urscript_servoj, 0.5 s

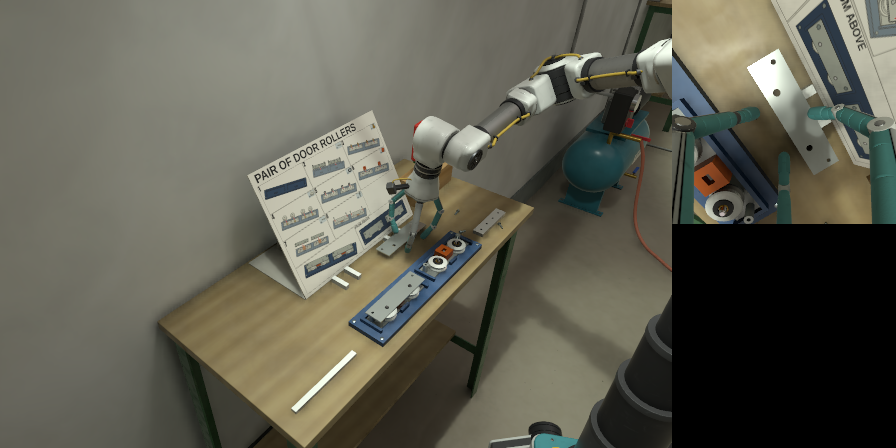R joints 50 54 -75 112 54 -82 147, 528 -274 22, 12 -7 -99, 2 -100 7, 66, tips 0 -40 200, 34 20 199, -34 20 199. Torso joints 482. Base. Camera 490 732 801, 17 -78 -60, -98 -21 -1
servoj([0.8810, 0.9393, -1.3166, 1.9573, 0.9349, -1.4244, 2.5701])
rq_move(159)
set_thumb([0.000, -0.040, 0.200])
set_index([0.034, 0.020, 0.199])
set_middle([-0.034, 0.020, 0.199])
set_torso([0.482])
set_base([0.000, 0.000, 0.0000])

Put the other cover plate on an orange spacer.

servoj([0.9058, 0.9265, -1.2989, 1.9098, 1.0154, -1.4397, 2.5206])
rq_move(160)
set_thumb([0.000, -0.040, 0.199])
set_index([0.034, 0.019, 0.199])
set_middle([-0.034, 0.019, 0.199])
set_base([0.000, 0.000, -0.0002])
